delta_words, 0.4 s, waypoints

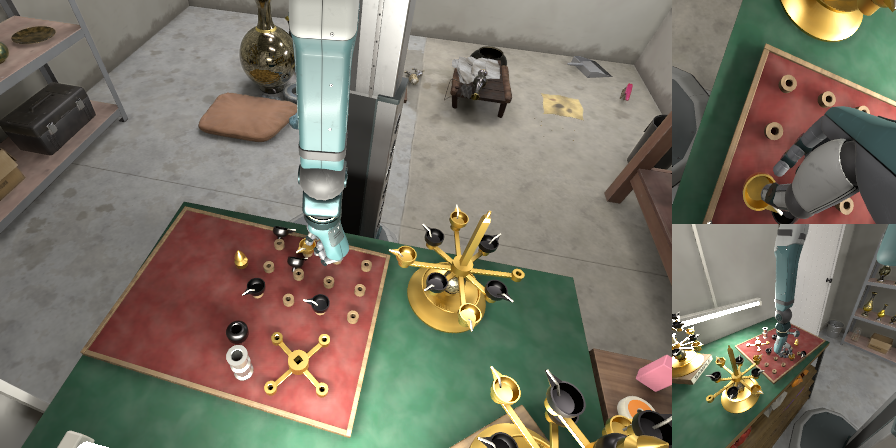R -23 644 472, -46 80 38, 61 60 -51, 4, tips 15 33 124, 16 61 125, 6 44 74. Base. Camera 700, 3 77 64, 100 -3 0

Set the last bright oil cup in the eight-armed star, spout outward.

R left 2 down 19 away 2 tipaway 0 close 1t500500500i499500500m500500499 B500500500
